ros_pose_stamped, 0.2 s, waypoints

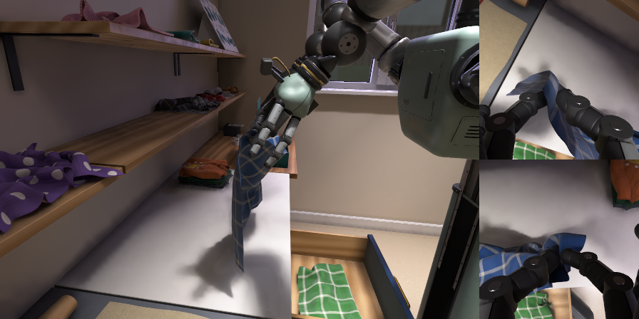R 514 -72 1128, 57 1 -82, 1 -100 0, 0, tips 0 -8 144, 23 77 145, 0 9 147, -23 87 141. L 515 232 1131, 66 0 -75, 31 -91 27, 0, tips 0 5 145, 23 -86 142, 0 -11 148, -23 -78 145. Base. Camera 445 797 1268, 16 -93 -32, -98 -18 2
right_pose: {position: {x: 0.5141, y: -0.0717, z: 1.1279}, orientation: {x: -0.955, y: -0.007, z: -0.297, w: 0.001}}
right_gripper: {position: 0.0000}
right_thumb: {thumb_x: 0.0000, thumb_y: -0.0085, thumb_z: 0.1438}
right_index: {index_x: 0.0230, index_y: 0.0773, index_z: 0.1449}
right_middle: {middle_x: 0.0000, middle_y: 0.0088, middle_z: 0.1466}
right_ring: {ring_x: -0.0230, ring_y: 0.0868, ring_z: 0.1415}
left_pose: {position: {x: 0.5155, y: 0.2319, z: 1.1308}, orientation: {x: 0.915, y: 0.200, z: 0.343, w: 0.074}}
left_gripper: {position: 0.0000}
left_thumb: {thumb_x: 0.0000, thumb_y: 0.0054, thumb_z: 0.1454}
left_index: {index_x: 0.0230, index_y: -0.0864, index_z: 0.1416}
left_middle: {middle_x: 0.0000, middle_y: -0.0106, middle_z: 0.1477}
left_ring: {ring_x: -0.0230, ring_y: -0.0779, ring_z: 0.1449}
base: {forward: 0.0000, left: 0.0000, turn_left: 0.000}

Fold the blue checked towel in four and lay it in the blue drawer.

right_pose: {position: {x: 0.5098, y: -0.0813, z: 1.1212}, orientation: {x: -0.958, y: -0.007, z: -0.287, w: 0.001}}
right_thumb: {thumb_x: 0.0000, thumb_y: 0.0057, thumb_z: 0.1367}
right_index: {index_x: 0.0230, index_y: 0.0774, index_z: 0.1448}
right_middle: {middle_x: 0.0000, middle_y: -0.0152, middle_z: 0.1334}
right_ring: {ring_x: -0.0230, ring_y: 0.0890, ring_z: 0.1400}
left_pose: {position: {x: 0.5121, y: 0.2377, z: 1.1255}, orientation: {x: 0.921, y: 0.196, z: 0.329, w: 0.070}}
left_thumb: {thumb_x: 0.0000, thumb_y: -0.0282, thumb_z: 0.1213}
left_index: {index_x: 0.0230, index_y: -0.0863, index_z: 0.1417}
left_middle: {middle_x: 0.0000, middle_y: 0.0387, middle_z: 0.1088}
left_ring: {ring_x: -0.0230, ring_y: -0.0776, ring_z: 0.1450}
